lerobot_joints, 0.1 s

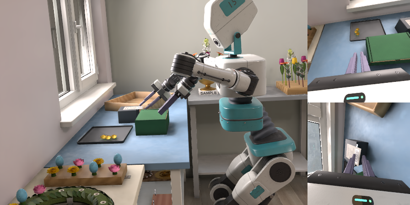R joints 105 68 -114 128 -144 59 -10, 552 -279 81, 79 -1 -62, -62 1 -79, 26. L joints 113 29 -99 140 62 -93 113, 426 89 133, 72 1 -70, 1 -100 0, 13. Torso joints 209. Base. Camera 311 1850 543, 8 -98 -20, -100 -7 -7
{"right_j1.pos": 105.4, "right_j2.pos": 67.5, "right_j3.pos": -114.4, "right_j4.pos": 128.1, "right_j5.pos": -144.0, "right_j6.pos": 59.3, "right_j7.pos": -9.7, "right_grip.pos": 20, "left_j1.pos": 112.8, "left_j2.pos": 28.6, "left_j3.pos": -99.3, "left_j4.pos": 139.6, "left_j5.pos": 61.7, "left_j6.pos": -92.9, "left_j7.pos": 112.7, "left_grip.pos": 10, "t1.pos": 209.0, "forward.pos": 0.0, "left.pos": 0.0, "turn_left.pos": 0.0}

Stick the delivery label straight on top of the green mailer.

{"right_j1.pos": 105.5, "right_j2.pos": 67.1, "right_j3.pos": -114.1, "right_j4.pos": 126.6, "right_j5.pos": -143.0, "right_j6.pos": 58.3, "right_j7.pos": -11.0, "right_grip.pos": 0, "left_j1.pos": 112.8, "left_j2.pos": 28.7, "left_j3.pos": -99.3, "left_j4.pos": 139.6, "left_j5.pos": 61.7, "left_j6.pos": -92.9, "left_j7.pos": 112.7, "left_grip.pos": 10, "t1.pos": 209.0, "forward.pos": 0.1, "left.pos": 0.0, "turn_left.pos": 0.0}
